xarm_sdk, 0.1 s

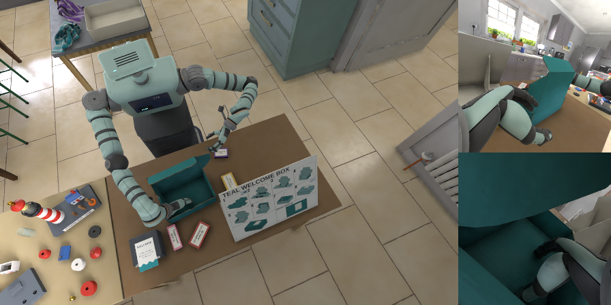R 616 5 795, -14 1 -99, -17 99 3, 74, tips 14 -4 104, 17 83 105, 4 82 105. L 414 209 946, -15 -85 -50, -98 18 -1, 46, tips 13 -10 104, 18 -69 106, 3 -69 105. Base. Camera 957 178 1878, -44 10 -89, 29 96 -4
right.set_servo_cartesian([616.2, 4.8, 794.9, 178.2, -7.8, -170.0])
right.set_gripper_position(785)
right.move_thumb(13.5, -4.2, 104.5)
right.move_index(17.3, 83.2, 104.8)
right.move_middle(4.4, 82.3, 105.2)
left.set_servo_cartesian([414.2, 209.4, 945.7, -179.4, -60.1, -100.9])
left.set_gripper_position(488)
left.move_thumb(12.8, -10.1, 104.4)
left.move_index(17.8, -68.7, 105.5)
left.move_middle(3.3, -69.1, 105.0)
base.move(0.0, 0.0, 0.0)

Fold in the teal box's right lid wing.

right.set_servo_cartesian([614.1, 3.1, 776.1, 181.2, -9.1, -170.2])
right.set_gripper_position(793)
right.move_thumb(11.5, -2.2, 104.5)
right.move_index(17.4, 83.4, 104.8)
right.move_middle(1.4, 87.3, 108.2)
left.set_servo_cartesian([418.4, 208.8, 945.2, -179.7, -60.1, -100.7])
left.set_gripper_position(491)
left.move_thumb(13.0, -9.2, 104.2)
left.move_index(17.8, -69.0, 105.5)
left.move_middle(3.3, -68.5, 105.0)
base.move(0.1, 0.1, 0.0)
